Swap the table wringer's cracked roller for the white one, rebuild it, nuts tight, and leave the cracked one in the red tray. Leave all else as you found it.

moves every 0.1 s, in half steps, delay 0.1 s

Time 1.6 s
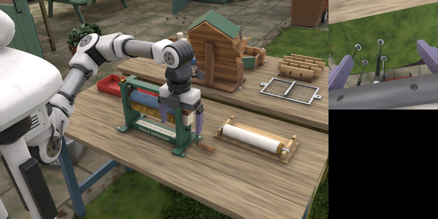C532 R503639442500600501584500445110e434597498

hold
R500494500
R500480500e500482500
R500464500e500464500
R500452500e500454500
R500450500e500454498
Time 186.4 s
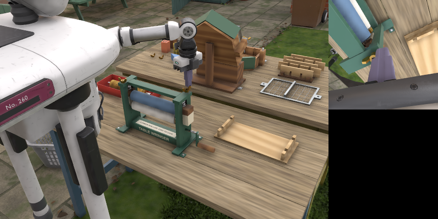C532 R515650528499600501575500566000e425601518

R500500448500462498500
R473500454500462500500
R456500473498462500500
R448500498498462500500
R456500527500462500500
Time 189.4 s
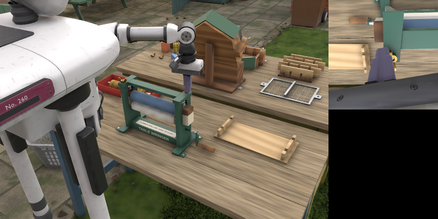C532 R513651517500600501409500540000e422594515

R500490500500500500530
R500480502
R497484512500496500500
R494496522500490500500
R494500528500488500500
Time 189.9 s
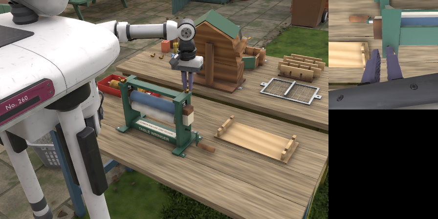C532 R512648519500600501408500539019e422593515

R494502524500490500500
R497512514500494500500
R500522506
R500526500
R500524500
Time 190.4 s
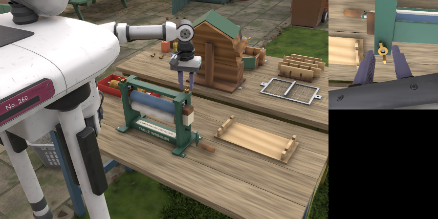C532 R512651523500600501406500533030e422594515

R500516500
hold
hold
R500498500500500500470
hold
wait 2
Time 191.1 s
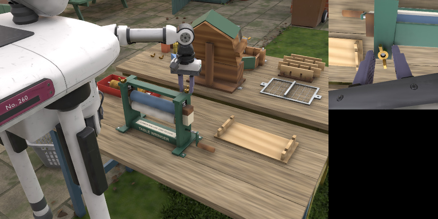C532 R512654523500600501406500533029e422595516

hold
hold
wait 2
R500500500500538500500
R500500500500576500500
R500500500500592500500
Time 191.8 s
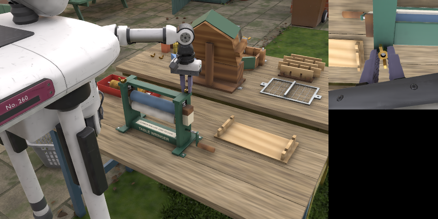C532 R512654523500600501410500543016e422596516

R500500500500594500500
R500500500500594500500
R500500500500594500500
R500500500500594500500
R500500500500594500500
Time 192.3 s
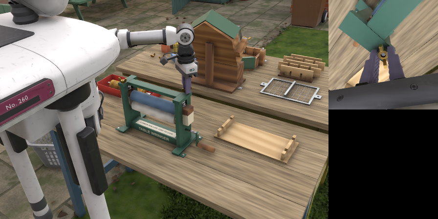C532 R512654523500600501474499597016e422601518

R500500500500594500500
R500500500500594500500
R500500500500594500500
R500500500500594500500e502524504
R500500500500594500500
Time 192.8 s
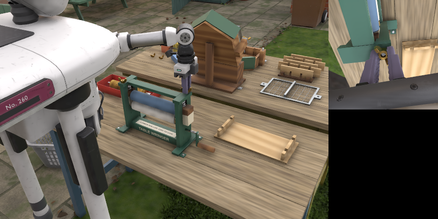C532 R511654523500600501557499582015e422606519

R500500500500592500500
R500500500500572500500
R500500500500478500500
hold
hold
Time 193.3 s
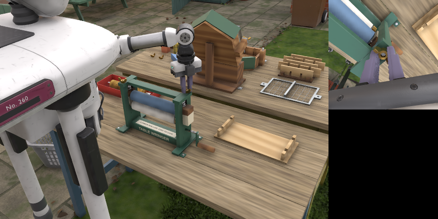C532 R512654523500600501588500547015e422609519

hold
hold
R500500500500498500513
hold
hold
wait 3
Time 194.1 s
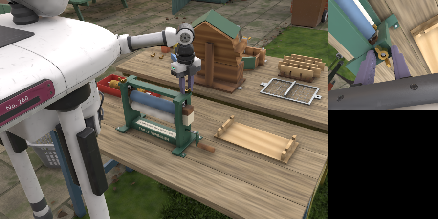C532 R511654523500600501584500554028e422608519

R500492500500500500532
R500466500
R496436496
R483410481e487430483
R467398460e470416474
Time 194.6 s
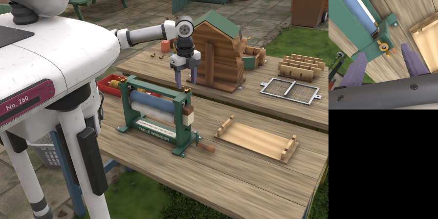C532 R511644522500600501584500554060e423605518

R448404436
R437428425
R440464434
R455492451
R478504474
